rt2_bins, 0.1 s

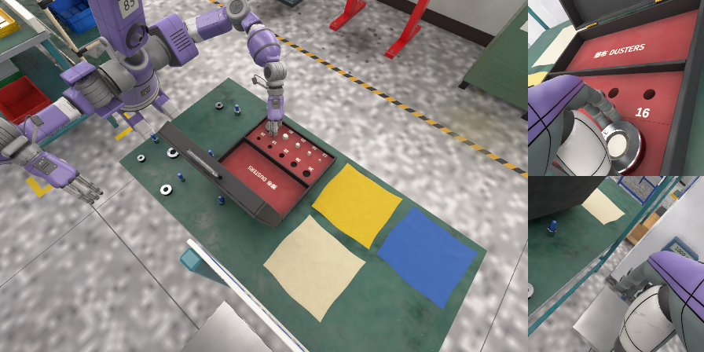R 440 -420 242, 0 0 -100, 98 18 0, 96, tips 15 -12 123, 21 106 124, 4 106 125, -13 107 122. L 627 232 42, 0 0 -100, -70 72 0, 70, tips 14 -4 124, 24 -89 126, 7 -89 125, -10 -42 62. Base. Camera 1053 -302 919, -30 33 -89, 75 66 -1

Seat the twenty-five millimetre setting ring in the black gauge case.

0 128 128 128 128 128 128 0 128 128 128 128 128 128 128 128 128 128 128 128 128 128 128 128 128 128 67 128 128 128 128 128 128 128 128 128 128 129 129 128 128 128
